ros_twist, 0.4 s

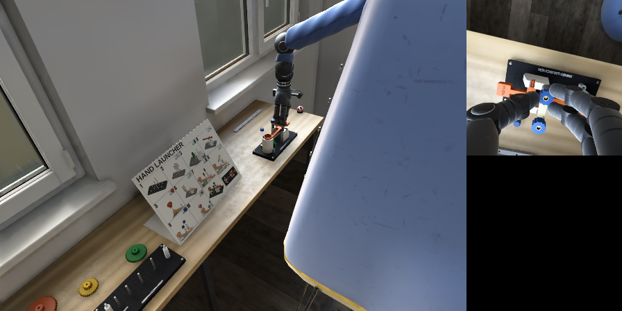R 611 -672 896, 0 0 -100, -16 99 0, 12, tips 0 -18 176, 15 17 177, -15 16 178. Base. Camera 8 454 1701, 50 -61 -62, -81 -58 -8

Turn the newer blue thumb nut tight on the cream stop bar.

twist: {linear: {x: -0.004, y: -0.001, z: 0.000}, angular: {x: 0.01, y: 0.02, z: -1.83}}
gripper: {position: 0.000}
thumb: {thumb_x: 0.000, thumb_y: 0.000, thumb_z: 0.000}
index: {index_x: 0.000, index_y: 0.000, index_z: 0.000}
middle: {middle_x: 0.000, middle_y: 0.000, middle_z: 0.000}
cmd_vel: {linear: {x: 0.000, y: 0.000}, angular: {z: 0.000}}
